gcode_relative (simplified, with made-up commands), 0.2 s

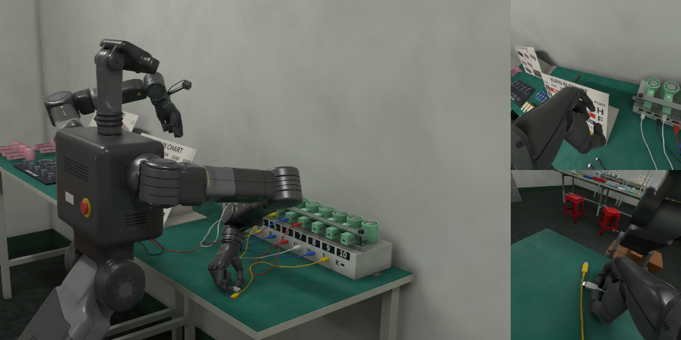R 300 -121 -4, 6 -40 -92, -99 -14 0, 1, tips 18 34 106, 18 58 108, 7 43 70, -10 40 61, -21 40 55. L 473 427 321, 14 -26 -96, -65 -75 10, 13, tips 17 -27 107, 17 -67 108, 7 -43 74, -10 -40 66, -22 -40 59. Base. Camera -710 -1482 776, 60 76 -25, 79 -62 1

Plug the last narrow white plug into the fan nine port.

T1 G91 G1 X0.0 Y0.0 Z0.0 A0.0 B0.0 C0.0 S0.0
T1 M100 (middle) 0.1 0.1 -2.7
T1 M100 (ring) 0.1 0.0 -2.5
T1 M100 (little) -0.5 -0.2 -1.5
T2 G91 G1 X0.0 Y0.0 Z0.0 A0.0 B0.0 C0.0 S13.5
